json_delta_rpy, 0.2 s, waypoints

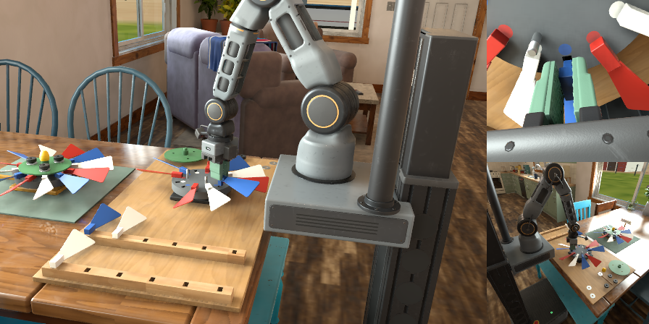R 346 -91 856, 1 0 -100, -50 -86 0, 13. Base. Camera 78 1111 1353, 15 -92 -35, -98 -18 4

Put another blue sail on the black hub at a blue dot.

{"arm": {"position": {"x": 0.1, "y": 0.9, "z": -4.3}, "rotation": {"roll": 0.3, "pitch": -0.1, "yaw": 0.5}, "grip": 0.00}, "base": {"forward": 0.1, "left": 0.0, "turn_left": 0.0}}
